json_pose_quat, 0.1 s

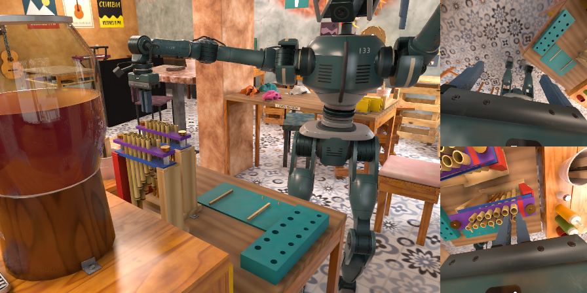R 435 -643 359, 0 0 -100, -39 -92 0, 11. L 492 162 613, 0 0 -100, 0 -100 0, 110. Base. Camera 1423 -69 615, -90 -28 -34, -29 96 -2
{"right": {"position": [0.435, -0.643, 0.359], "rotation": [0.001, -0.980, 0.201, 0.000], "gripper": 0.011}, "left": {"position": [0.492, 0.162, 0.613], "rotation": [0.000, -1.000, 0.000, 0.000], "gripper": 0.110}, "base": [0.000, 0.000, 0.000]}

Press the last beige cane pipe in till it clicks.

{"right": {"position": [0.422, -0.629, 0.377], "rotation": [0.001, -0.979, 0.202, -0.001], "gripper": 0.051}, "left": {"position": [0.492, 0.162, 0.612]}}
